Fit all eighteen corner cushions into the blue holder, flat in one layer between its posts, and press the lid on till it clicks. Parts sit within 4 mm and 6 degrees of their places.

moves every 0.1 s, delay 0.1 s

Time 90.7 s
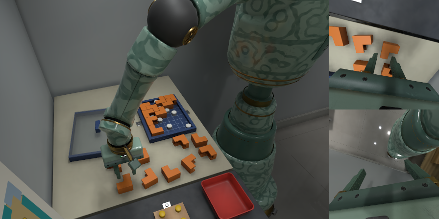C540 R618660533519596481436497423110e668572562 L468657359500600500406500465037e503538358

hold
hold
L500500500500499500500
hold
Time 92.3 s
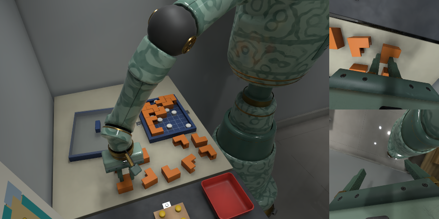C540 R618660533519596481436497423110e668572562 L468662359500600500406500465022e503543360

hold
L500500500500500500497
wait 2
L500480501
L501462502
L505466507
L511484515
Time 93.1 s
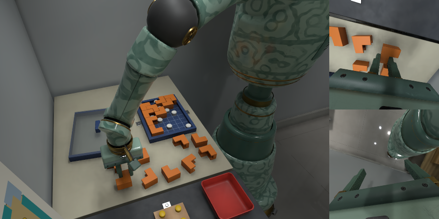C540 R618660533519596481436497423110e668572562 L468655359500600500406500465022e503535358

L520494529
L529496540
L534495548
L536496550
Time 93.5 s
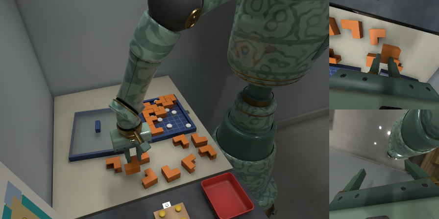C540 R618660533519596481436497423110e668572562 L476650370500600500406500465022e504529357

L536498551
L536499551
L536500550500499499500
L536500550
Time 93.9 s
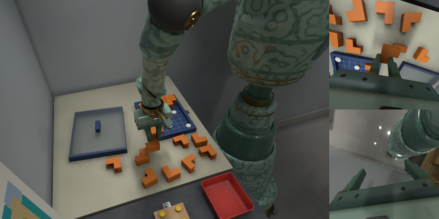C540 R618660533519596481436497423110e668572562 L489649388499600500406499466022e503531357

L536502550
L535503549e494535513
L531503544501499500500
L525503537
